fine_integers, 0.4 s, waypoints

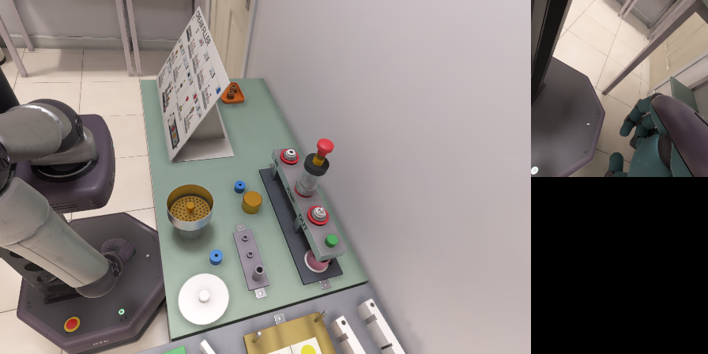R 124 -179 629, 0 0 -100, 17 99 0, 12, tips 17 28 106, 17 66 108, 7 44 74, -10 40 66, -22 39 59. Base. Camera 258 -582 1476, 34 56 -75, 93 -31 19
12401,-17930,62909,-2616,-31295,-17,1170,1737,2816,10633,1735,6593,10775,666,4380,7416,-1032,4013,6591,-2161,3908,5940,0,0,0

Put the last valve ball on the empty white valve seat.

12387,-17890,51310,-2619,-31295,-18,1165,1734,2824,10631,1725,6575,10774,665,4386,7432,-1044,4032,6597,-2124,3906,5935,1,-15,0
